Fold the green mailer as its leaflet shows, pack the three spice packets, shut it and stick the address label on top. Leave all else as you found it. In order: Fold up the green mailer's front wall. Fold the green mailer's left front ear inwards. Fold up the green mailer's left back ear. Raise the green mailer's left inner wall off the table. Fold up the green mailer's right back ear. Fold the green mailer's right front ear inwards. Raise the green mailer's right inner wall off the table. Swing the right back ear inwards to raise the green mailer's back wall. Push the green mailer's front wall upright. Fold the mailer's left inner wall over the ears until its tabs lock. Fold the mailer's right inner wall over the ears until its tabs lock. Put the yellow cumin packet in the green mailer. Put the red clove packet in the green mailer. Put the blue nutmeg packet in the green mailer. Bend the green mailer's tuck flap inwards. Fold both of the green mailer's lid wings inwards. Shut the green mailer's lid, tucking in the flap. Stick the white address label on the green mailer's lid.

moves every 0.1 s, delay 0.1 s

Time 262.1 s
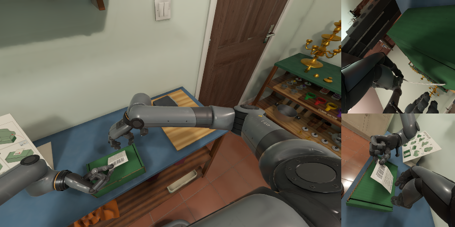C547 R451636327501600500403500476031t517523623i526571625m506571625r487540567e561587321 L447636302576495565436470571000t516460623i524452624m506455564r486457556e380578216

hold
hold
R500500500
hold
L499500500
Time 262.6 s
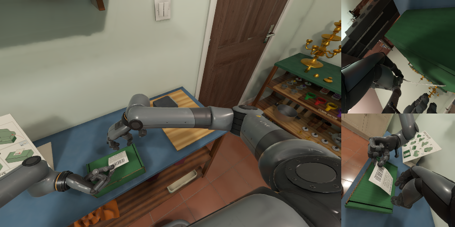C547 R450636327500600500403500476031t517523623i526571625m506571625r487540567e561587320 L446636302576495565437470571000t516460623i524452624m506455564r486457556e379578216

L499500500
hold
hold
L500503499
R499501499 L500507499
R491508494 L501508499501500500500
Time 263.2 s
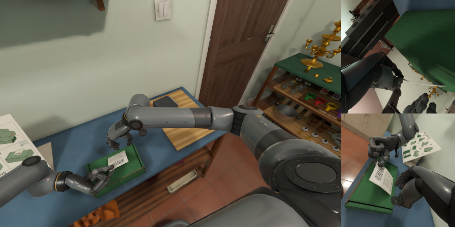C547 R450636327500600500403500476031t517523623i526571625m506571625r487540567e561587320 L446637302576495565437470571000t516460623i524452624m506455564r486457556e380579216

R482515488 L501509499
R479519485 L501512498
R480519485 L501513497501500501500
R489517490 L501508498
R497514496 L500502500
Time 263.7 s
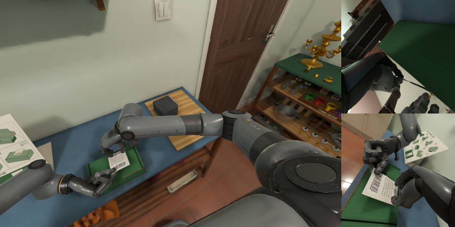C547 R442645321500600500403500476031t517523623i526571625m506571625r487540567e553592318 L447643301576495565437468571000t516460623i524452624m506455564r486457556e381582217

R501511499 L499500502
R501507500 L499500503
R501506501 L499500503
R501508501 L499500502
R501509501
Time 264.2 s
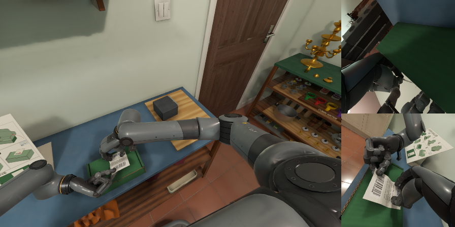C547 R441648320499600500403499476031t517522624i526570625m506570624r487540567e552593318 L446643302576495565437468571000t516460623i524452624m506455564r486457556e381583218

R501511501
hold
Rm500501501
Rt500502500i500502500m500502501
hold
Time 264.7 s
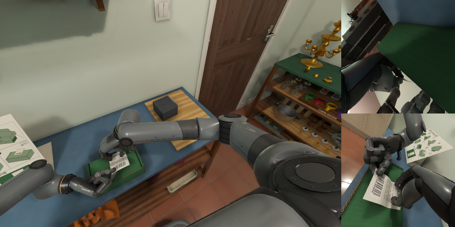C547 R440648321500600500403500476031t517522623i526569624m506569624r487540567e551593318 L446643302576495565437468571000t516460623i524452624m506455564r486457556e381583218

Rt501502500
hold
R502511501t501502500i500502500m500503501 L499501502
L499501503
Rt501503501i500502501
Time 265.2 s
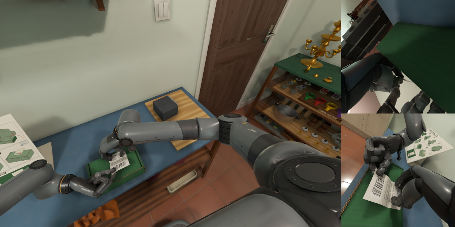C547 R441648321500600501403500476032t517522623i526570624m506570624r487540567e551593318 L446643302576495565437468571000t516460623i524452624m506455564r486457556e381583218

Rt501502500i500502501m500502501
Rt501505499i500499500m500499500r500500499
Rt501509498i500497499m500496499r500500497
Rt501506499i500498500m500498500 Lt505492498i499507497
Rt501507499m500498500r500500497 Lt500501500i500501500
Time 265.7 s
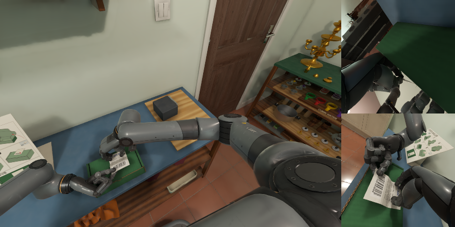C547 R441648321500600500403500476030t517523623i526570624m506568624r487541565e551593318 L446643302576495565437468571000t516460623i524452624m506455564r486457556e381583218

R501510501r500500497 Li500499500
Rt501505500r500500497 L500500502t500502500i500498500
Rt500504500m500501500r500500497 L500500502t501502500i500496500
Rt500503500i500500501r500501499 Lt502502500i501494501
Rt500502500m500502501 Lt503508500i502482502m500501504r500501504
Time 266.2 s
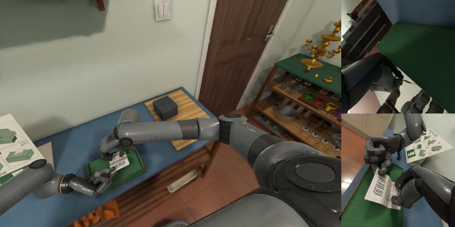C547 R441648321500600500403500476029t517524623i526569625m506568624r487541561e551593318 L446643302576495565437468571000t515465623i524452624m506455564r486458556e381583218

Rt500501500r500500502 Lt503513500i502476499m500502507r500501505
Ri500501500 Lt502511500i503473497m500502507r500500506
Rt500501500r500499502 Lt500503500i501487499m500500506r500501506
Rr500500502 Li500501501m500499505r500501505
Rm500501500r500500502 Li499507502r500501504
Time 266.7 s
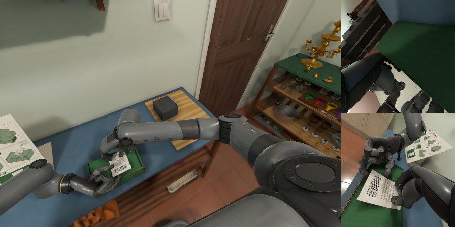C547 R440648321499600500403499476029t517524623i526569625m506569624r487540563e552593318 L446642303576495565437468571015t517474623i526429624m506456573r487459565e381583218

Lm500500502
hold
Rr500500501
Ri500501500
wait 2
L499502501
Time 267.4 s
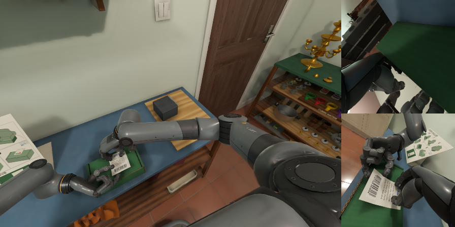C547 R441648321500600500403500476029t517524623i526569624m506569624r487541565e551593318 L446643302576495565437468571012t517473623i525434625m506456575r487459567e381583218

hold
L500502501
L501502500
L502502497e501504494
L503502494e502505490
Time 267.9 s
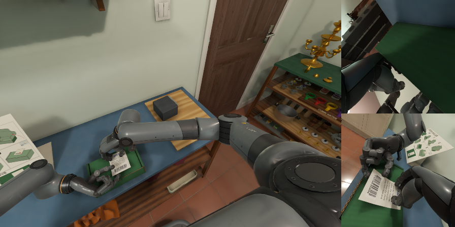C547 R441648321500600500403500476029t517524623i526570624m506569624r487541565e551593318 L446643302576495565437468571012t517473623i525434625m506456575r487459567e381584217

L504502492e501503490
L505501491
Rr500500499 L504501492
hold
hold
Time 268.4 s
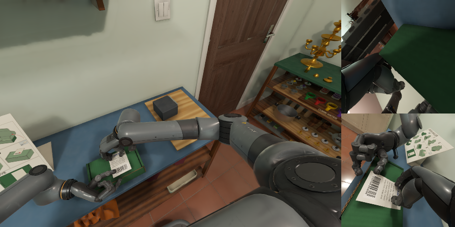C547 R441648321500600500403500476029t517524623i526570624m506569624r487541565e551593318 L449643297576495565437468571012t517473623i525434625m506456575r487459567e381583213

hold
R502507504 L487489496t500507500i501493500
R502504506 L475477491t500512500i501488500
R502503509 L470471489t500517500i502483500
R502503508 L471469490t500518500i502483500
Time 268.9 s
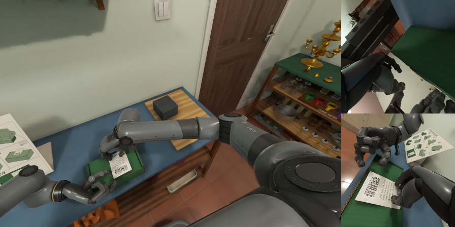C547 R441648321500600500403500476029t518525623i526570624m506570624r487541564e552593318 L442637294575495565437468571024t517481623i526426625m506456575r487459567e379575208

R506504499 L473468491t500514500i501487500
R510504490 L475467491
R512504483r500500501 L476466490
R512504480 L477469491e501483483
R512504480 L486481494e503497485
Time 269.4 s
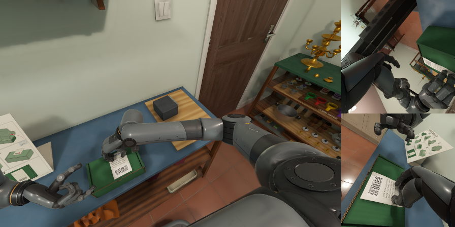C547 R444648317500600500403500476028t515526623i526570624m506570624r487541565e557594316 L428619289576496565437468571048t517498623i528410625m506456575r487459567e377561200

R512504480 L495494498e501501495
R511504481 Le500502501
R512504481
R512503481
R511502481
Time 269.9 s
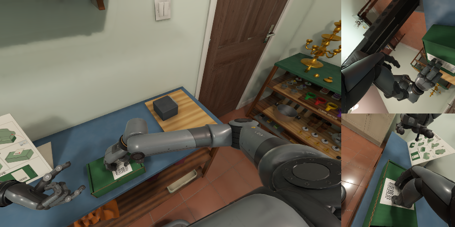C547 R450648307500600500403500476028t516525623i526570624m506570624r487541565e563597313 L425616288576495565437468571048t517498623i528410625m506456575r487459567e377561199

R507495488
R504485498t501499500
R505473510t500498500m500501500r500500502
R510468520
R520472524
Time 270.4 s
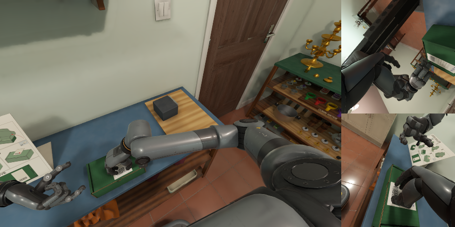C547 R454640306500600500403500476030t517524623i526570624m506570624r487541566e567592316 L426616288576495565437468571048t517498623i528410625m506456575r487459567e377561199

R529479525500500500500
R534485525
R537489525
R538491525
R537492524
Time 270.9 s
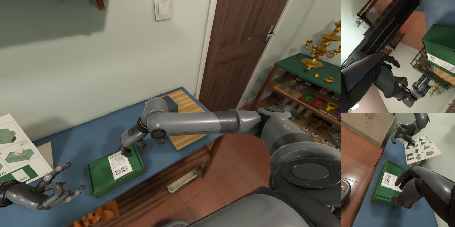C547 R470631320499600500403499476031t517523623i526570624m506571624r487541567e584582315 L425616288576495565437468571048t517498623i528410625m506456575r487459567e377561199

R537491524
R534492522
R521495514
R507499505
hold
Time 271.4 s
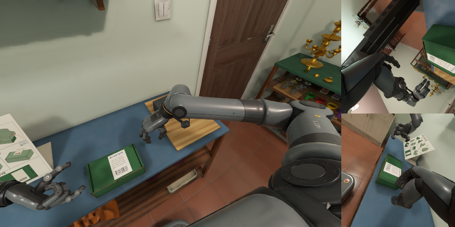C547 R486627330500600500403499476031t517523623i526570624m506571624r487541567e593574311 L425616288576495565437468571048t517498623i528410625m506456575r487459567e377561199

hold
hold
hold
L501500499
L501499498
